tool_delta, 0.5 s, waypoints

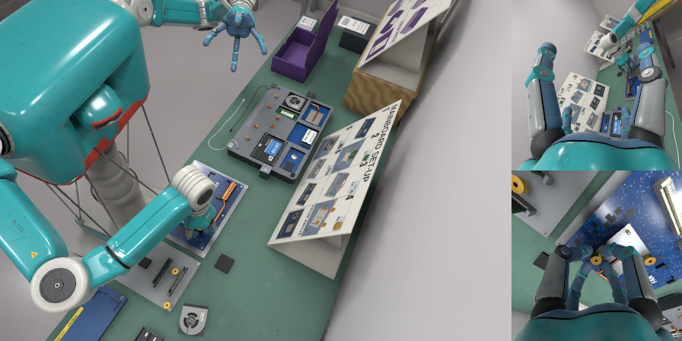R -83 830 356, -1 100 1, 43 0 90, 21, tips 0 -17 123, 16 0 123, 0 17 123, -18 0 123. L -9 551 727, -7 7 -100, -100 -5 7, 126, tips 0 73 123, 73 0 123, 0 -73 123, -73 0 123. Base. Camera 866, 6 84 54, 100 -8 0

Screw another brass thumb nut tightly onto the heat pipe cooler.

R500500496500500496505t500498501i503500501m500502500r498500500 L500500500
